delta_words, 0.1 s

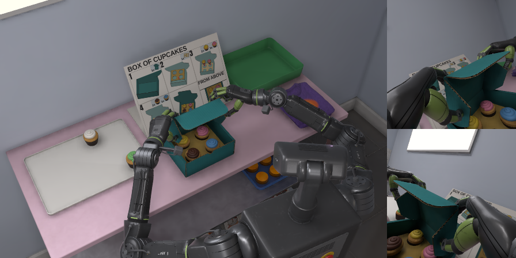R 81 1239 1241, -71 70 -6, -66 -65 38, 57, tips 16 11 124, 23 84 125, 6 83 125, -10 40 66, -22 39 60. L -77 1239 1145, 37 70 61, 3 64 -77, 57, tips 16 -11 124, 24 -83 125, 7 -82 125, -10 -40 67, -21 -39 60. Base. Camera 1422, -1 74 68, 100 1 0

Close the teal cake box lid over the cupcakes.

R right 10 down 14 near 5 tipaway 13 ccw 7 tipright 2 close 2t500501500i500498500m500500500r500500499l500500500 L down 14 near 10 tipaway 4 cw 7 tipleft 12 close 2t499499500i500501501m500500500r500500500l500500500 B500500500
